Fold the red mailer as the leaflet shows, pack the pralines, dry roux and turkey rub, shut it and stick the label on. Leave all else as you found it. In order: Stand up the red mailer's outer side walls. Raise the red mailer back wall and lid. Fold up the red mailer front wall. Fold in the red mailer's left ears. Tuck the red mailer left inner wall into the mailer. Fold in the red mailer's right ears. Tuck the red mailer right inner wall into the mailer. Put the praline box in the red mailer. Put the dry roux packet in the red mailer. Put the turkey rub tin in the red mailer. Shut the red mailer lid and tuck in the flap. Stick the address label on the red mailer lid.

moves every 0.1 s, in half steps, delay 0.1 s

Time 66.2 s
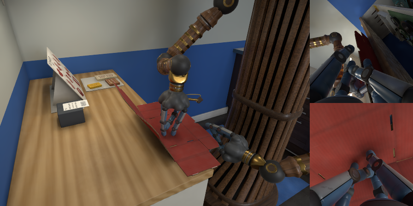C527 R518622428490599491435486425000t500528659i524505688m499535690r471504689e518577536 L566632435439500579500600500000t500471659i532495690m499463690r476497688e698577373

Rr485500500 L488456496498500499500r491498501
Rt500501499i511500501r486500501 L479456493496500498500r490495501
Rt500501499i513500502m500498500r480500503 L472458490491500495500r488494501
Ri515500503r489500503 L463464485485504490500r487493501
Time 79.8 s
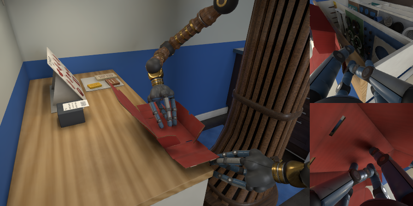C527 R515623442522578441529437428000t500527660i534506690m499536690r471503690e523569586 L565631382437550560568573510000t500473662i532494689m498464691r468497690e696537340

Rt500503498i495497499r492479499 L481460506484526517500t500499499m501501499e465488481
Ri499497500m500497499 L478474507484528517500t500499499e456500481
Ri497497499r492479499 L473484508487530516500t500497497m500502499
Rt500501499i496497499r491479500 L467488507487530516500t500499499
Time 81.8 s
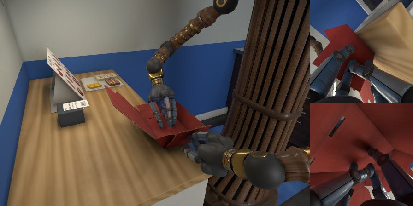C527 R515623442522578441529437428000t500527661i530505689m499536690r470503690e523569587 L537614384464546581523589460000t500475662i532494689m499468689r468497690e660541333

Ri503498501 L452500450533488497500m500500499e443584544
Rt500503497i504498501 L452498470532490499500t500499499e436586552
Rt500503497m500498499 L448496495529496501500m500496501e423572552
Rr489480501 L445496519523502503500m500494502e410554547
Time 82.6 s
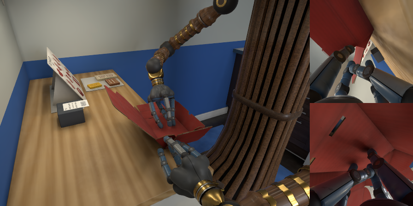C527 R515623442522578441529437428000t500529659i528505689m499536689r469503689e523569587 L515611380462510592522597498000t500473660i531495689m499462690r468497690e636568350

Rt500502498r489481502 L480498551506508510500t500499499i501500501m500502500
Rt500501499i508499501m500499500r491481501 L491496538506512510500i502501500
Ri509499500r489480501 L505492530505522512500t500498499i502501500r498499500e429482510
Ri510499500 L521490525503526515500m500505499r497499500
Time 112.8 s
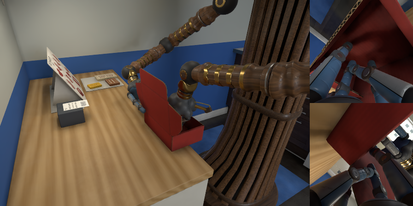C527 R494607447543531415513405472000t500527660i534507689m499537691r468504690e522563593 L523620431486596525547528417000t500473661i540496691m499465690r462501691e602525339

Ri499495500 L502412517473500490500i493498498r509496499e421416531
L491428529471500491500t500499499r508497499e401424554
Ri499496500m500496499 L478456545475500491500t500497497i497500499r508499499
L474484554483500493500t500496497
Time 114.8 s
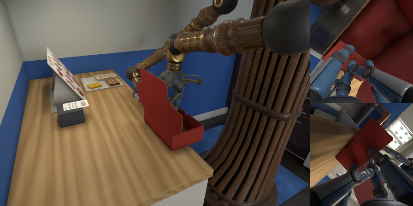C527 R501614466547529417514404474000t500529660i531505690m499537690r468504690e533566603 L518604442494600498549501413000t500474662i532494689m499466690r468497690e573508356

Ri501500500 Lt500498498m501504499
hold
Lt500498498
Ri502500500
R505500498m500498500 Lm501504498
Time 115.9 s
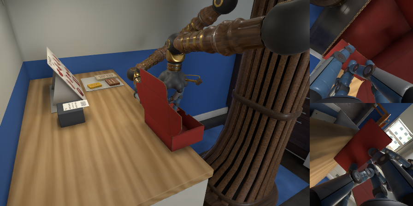C527 R501614465547529417514404474000t500529660i532505689m499537691r468504690e533566603 L518604442495600498549501413000t500474661i532494689m499466689r468497690e573508356

R504502500 L508526489525500509500
Rt500501499i501500500 L511538483535500511500t500499499
R505500498t500500499i502500500 L509542487536502512500t500498498
Ri504500501 L506544492536502517500t500497498m501501500e590570457
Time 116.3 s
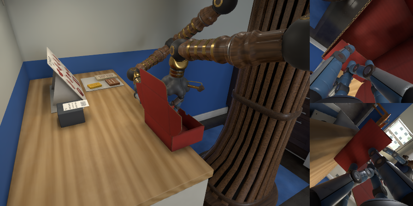C527 R502614465547529417514404474000t500529660i532505690m499537691r468504690e533566603 L519608441490599514548517414000t500473660i532495689m499463690r468497690e584516348

Ri505500501 L505546496535500519500m501503500
Rt500502498 L502548501531500519500t500499500
Rt500501499 L494548511529500518500t500499499m501505500
Ri505500501 L490540524520498513500t500499499m500507499
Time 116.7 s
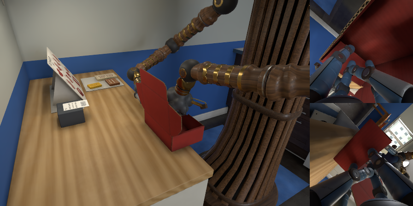C527 R502614465547530417514404474000t500528660i530505690m499536690r468503690e533566604 L519617441479590538544544421000t500472660i532495689m499464690r468497690e604532340

Rt500501499i505500501 L485528533511498506500t500499499m500509498
Ri502500500 L483512536504500502500t500500499
R506502497 L481504540t500500499
R511502488i502501499 L481500540
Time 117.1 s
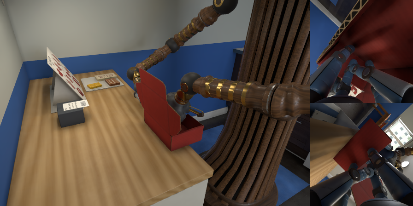C527 R501614466547530417514404474000t500528660i531504690m499536690r468503690e533565604 L515622447474584547541554427000t500474662i532495689m500472688r468497690e608541342

R515502481i504502500 L485500537m500499500
Ri505502500 L490498528t500499498m500498500
Ri507503500r501502499 L496498516t500499497m500497501
Ri508503500r502502499
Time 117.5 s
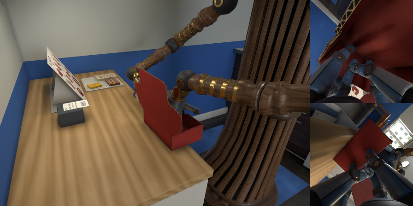C527 R501614466547530417514404474000t500528660i527504689m499536690r467502690e533566604 L513622451474585546542553426000t500476663i532495689m499474687r468497690e603542345

Ri509503499 Lt500498496m500495502
Ri509504499r503503499 L502500510t500498497m500493503
R514502487i506504499r503503499 L505502503t500497496m500492503e492494503
R511502492i507504500r504503499 L511504492t500497496m500489504e502494496
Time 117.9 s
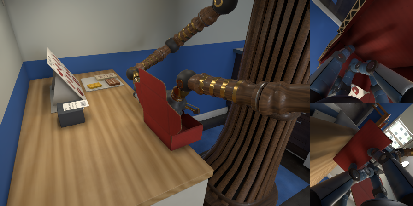C527 R501614466547530417514404474000t500528660i531504688m499536690r468503689e533565604 L513622451473584547541554427000t500479662i532495689m499475687r468497690e604542345

R508500497i505504500r504502499 L515504481m500486504e512494490
R504482502i504503501 L512504481t500498497m500487503e509494491
R501454507503500504500r502501500 L507502490t500498497m500488502e499494497
R504450497511500508500i501501501r497499501 L505502498500500500500m500493501
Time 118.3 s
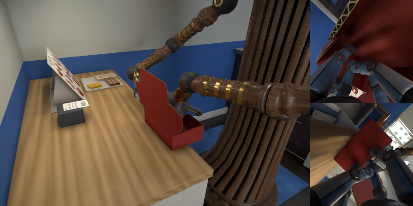C527 R501612466547529417514404474000t500528660i536507687m499536690r472505688e533565604 L515622448473584547541554427000t500477660i532495689m500464691r468496690e607541343

R513462480523500512500i495498501 Lt500498499m499497500
R517478477521500511500e438436494 Lt500497500m499502500
Ri494498500 Lt500499502m500504499
R503500499i496499500 Lt500497500m500507498
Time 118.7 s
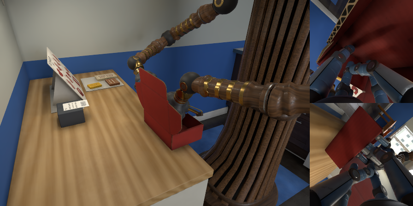C527 R503604464544543422521410462000t500528660i535506689m499536690r469504689e525552608 L515622448473584547541554427000t500475658i532495689m499459692r468497690e607541343

R502500501500500500500i499499501 Lm500506498
Lm500504499
Lt500498499m500501500
hold
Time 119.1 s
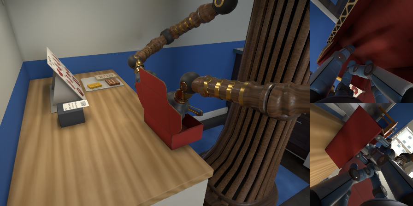C527 R503604463544544422521410461000t500528660i533505690m499536690r469504689e524551608 L515622448473584547541554427000t500473659i532495689m499465690r468497690e607541342

hold
L504500500
hold
Lt500498499m500503500
hold
Lm500504499
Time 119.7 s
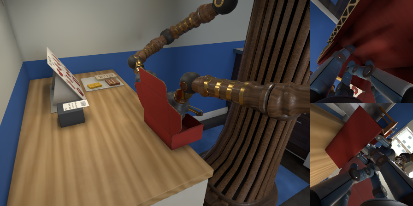C527 R503604463544544422521410461000t500528660i532505690m499536690r469504689e524551608 L515622448473584547541554427000t500472659i532495689m499463691r468497690e607541342

R504504500 Lt500499498
R504518500500498500500 L501502503m500505499
R504530502 L500502504
R503532499 L499500506
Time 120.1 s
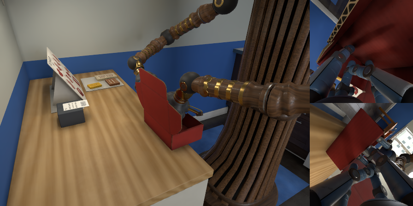C527 R503606464545544422521410462000t500528660i532505690m499536690r469504689e524552608 L515622448473584547541554427000t500472659i532495689m499463691r468497690e607541343

R503530499 L499500506t500499499
R504532500m500497499r499495501e491510479 Lt500498498m500503499
R505532498i500494500r499494501 L502502501
R505526498i502492501r498489502 Lm500504499
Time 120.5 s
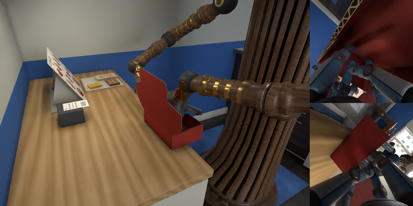C527 R503611464545543421521410463000t500528660i532516689m499536690r469516688e526555606 L514622449473584547541554427000t500472659i532495689m499464690r468497690e606541343

R506520497i502488501m500499500r498485502
Ri500485501r497482502 Lm500504499
Ri500483501r498479502 Lm500505499
Ri500481501r497477502 Lt500499499m501506499
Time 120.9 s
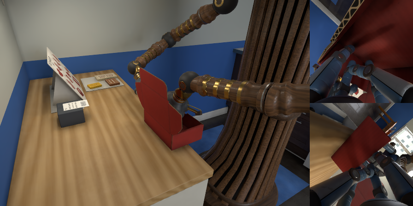C527 R502611464545542421520409463000t500528660i533519688m499537690r470519688e527556606 L514622449473584547541554427000t500472659i532495689m499465690r468497690e606541343

Ri500479501r496476502 Lm500503500
Ri499478501r496474502 Lm500503499
Ri499477501r495473502 L501500498m500504499
Ri499476501r495472501
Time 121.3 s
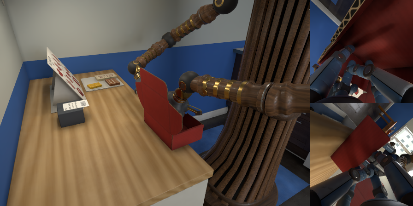C527 R503611464545542421520409464000t500528660i532517688m499537690r469517688e527557606 L514622449473584547541554427000t500473659i532495689m499465690r468497690e606541343

Ri497475500m500497499r495471501 Lm500502499
Ri497474500r495469501 Lm500501500
Ri498473500m500498500r496468501 Lt500499499
R503512499i497473500r496467500 Lm500499500
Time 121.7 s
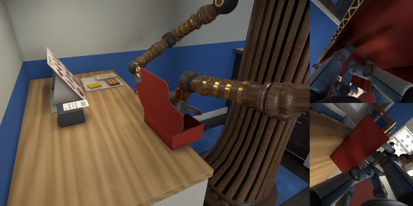C527 R503610464545541421520409464000t500528660i531514688m499536690r468514688e527557606 L514622449473584547541554427000t500472659i532495689m499464690r468497690e606541343

R503496499t500502499i498472500r496467500 Lm500502499
R502480501i499471499m500495499r496467500
R501464503t500503497i500475499m500495499r498469498e470464500 Lt500499499m501500500
R498448517t500501499i500480498r497476498e476456512 L506502497500492500500m500498501
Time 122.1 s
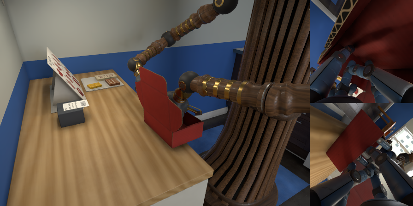C527 R503606463545542421521409463000t500528660i531498689m499537691r468498689e526555607 L514622449473584547541554427000t500472659i532495689m499464690r469496690e606541343

R497434537504500502500m500496499r498483498e490454524 L508504493500478500500r499501500
R492438550512508504500t500498501i501510501r500502501e492436537 L512500486500468500500t500499499m500501500
R485456551527518505500t500500499i502519502r502520502e479402541 L516498479500464500500m500504499
R477472549536526505500i501518502r503523502e474394532 L514500473499462502500
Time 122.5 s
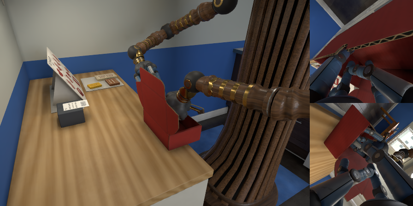C527 R501593472540549423521413455000t500527660i531486689m499536690r465478689e525543615 L515622446465584542554554435000t500472659i532495689m499462691r468496689e611545343

R471478546539530507500i501512501r502516500e480410521 L512500473499462502500m500503500
R469480547541532508500i500509500r501511500e481424510 L513500475500462500500t500498499
R470480545542532506500e469408499 L512502477500462500500t500499499m500504500
R472480544544532507500 L509502475500462500500m500505499
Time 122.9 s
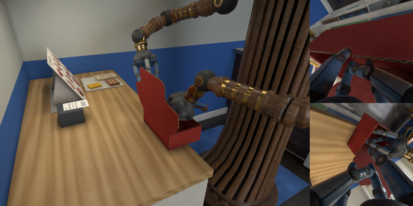C527 R493589483521573435511432428000t500527660i532504690m499535690r468501690e523522623 L517621440455584530570555453000t500472659i532495689m499461691r468496690e622555344

R472482544544530507500 L507502474498464499500t500499499
R470480543542530506500 L502502471497464501500t500498498m500507498
R469480542542532506500t500501499 L496504469499464502500t500498497m500508498
R474484536537528508500e456406445 L487506468500472500500t500498497m500508498
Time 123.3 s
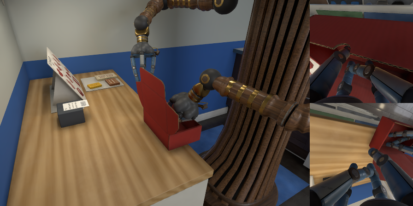C527 R485585494504591458494458409000t500527660i532506690m499535690r468504690e516495621 L517621434448584517580555474000t500474661i532495689m499461691r468496690e629565349

R482490525528520506500e462436448 L476504474498482499500t500498497m500508497
R493494514517512502500e471470460 L465502477t500498497
R497498505 L458502478499496502500t500499499m500503498
R503502504502500501500 L455502474t500499499m500498499
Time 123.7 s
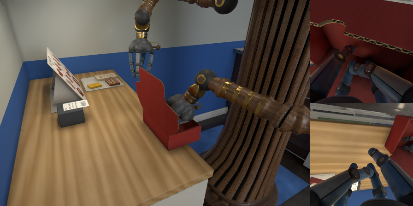C527 R481583499496597474483474405000t500527660i532506690m499535690r468504690e511480613 L510621427447584510583554484000t500473659i532495689m499467689r468497689e628568352

R504502500 L453500473t500501500m500499500
L453498473t500500499m500501499e460478495
L456500477t500500501m500501500
L461502479m500501500
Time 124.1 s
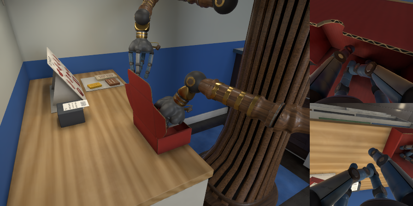C527 R481583499496597475483474405000t500527660i532506690m499535690r468504690e511480613 L499621422447584510582554484000t500473658i532495689m499466689r468497689e622565352

L469500481t500499500m500501500
L485498490m500503500
L501494498t500499499
L519480508t500499499m500504499
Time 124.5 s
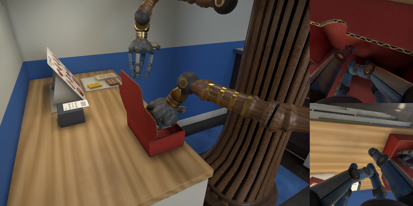C527 R481583499496597475483474405000t500527660i532506690m499535690r468504690e511480613 L494621419447584510582554484000t500473659i532495689m499466689r468497689e618563352

L530460516t500499500m500501500
L532434517t500499499e490476485
L527412514e477462479
L526414502t500499499m500501500
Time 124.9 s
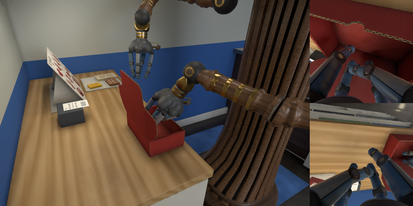C527 R481583499496597475483474405000t500527660i532506690m499535690r468504690e511480613 L499609422446584510582555484000t500472659i532495689m499465690r468497689e619561350

L533434485m500501500
L544454460t500499500
L558468433t500499499m500501500e565470462
L569480421500502500500m500501500e589470459
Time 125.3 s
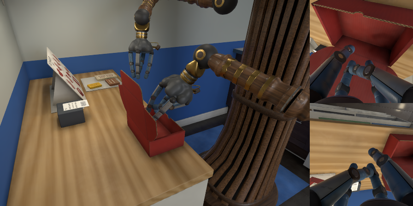C527 R481583499496597475483474405000t500527660i532506690m499535690r468504690e511480613 L505597418446584510582555484000t500472659i532495689m499464690r468497689e622556344

L574488419502504501500t500499499m500501500e604476466
L578496430503506506500e616464464
L583504446504510514500t500498499m500502500e626430458
L591510460506514519500e634404460
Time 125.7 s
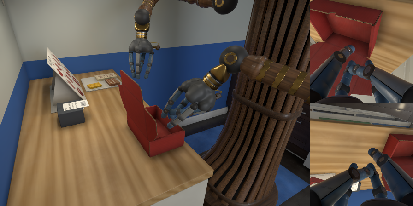C527 R481583499496597475483474405000t500527660i532506690m499535690r468504690e511480613 L522593401443581513579559482000t500472659i532495689m499463691r468497689e647549336

L597510465507514522500m500504499e635386467
L602512465509514521500t500499499m500505499e630382480
L602512461509516521500e623392499
L598512459508518523500e603390507
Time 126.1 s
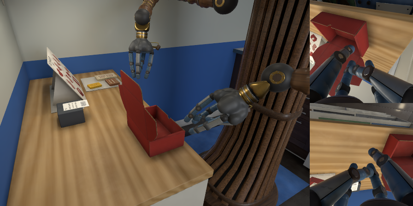C527 R481583499496597475483474405000t500527660i532506690m499535690r468504690e511480613 L543595393432570523566571478000t500472659i532495689m499463691r468497689e680528331

Rm500498499 L594510464509516521500e567376501
L581510466509514518500e521370491
Rm500499500 L549506476505508512500t500499499e487410486
Rm500499500 Lm500503499e473456483
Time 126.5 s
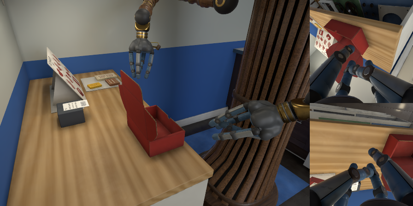C527 R481583499496597475483474405000t500527660i532506690m499535690r468504690e511480613 L561596386426558533553581476000t500472659i532495689m499463691r468497689e701506334

Rt500501499 L502504501t500500499
hold
Lm500501500
hold
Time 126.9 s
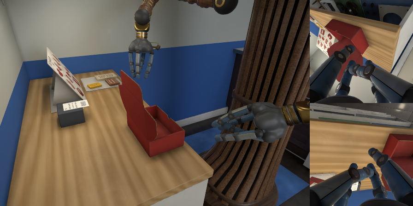C527 R481583499496597475483475405000t500527660i532506690m499536690r468504690e511480613 L562596385425557534552582476000t500473659i532495689m499464690r468497689e700501334

R503502504 Lt500498499
Rt500502499 L503502504t500499499m500503499
R503502504 Lt500498499
hold
Rt500501499 Lm500501500
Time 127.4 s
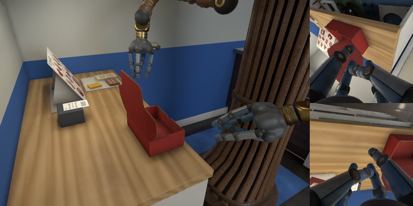C527 R481583499496597475483474405000t500528660i532506690m499536690r468504690e511480613 L562596386426557534552582476000t500472659i532495689m499464690r468497689e700501334

Rm500498500
Rt500494505i504499501m500502501r496500501
Rt500465522i524498502m501521501r476499502 Lm500502500
Rt500426530i545497499m501543498r450498498
Rt500396519i566496491m501556493r441497493
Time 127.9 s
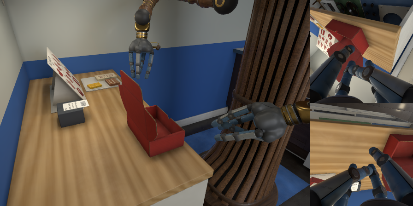C527 R481583499496597475483474405005t500517668i538505691m499542691r461503691e511480613 L562596386426557534552582476000t500471659i532495689m499462691r468497689e700501334

Rt500399497i549496490m500550489r449497489 Lm500505499
Ri536498489m500535489r465498489
hold
hold
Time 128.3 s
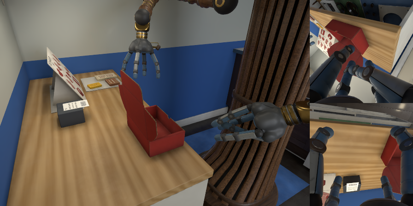C527 R481583499496597475483475405184t500398682i600500683m500601683r399500683e511480613 L562596386426557534552582476000t500471659i532495689m499463691r468497689e700501334

hold
R479506536502522496500t500502499i499500499m500499499r501500499
R453510572504542493500t500504500i498500500m500498500r503500500e516500517
R442512589504550493500i498500501m500498501r503500501e519496519
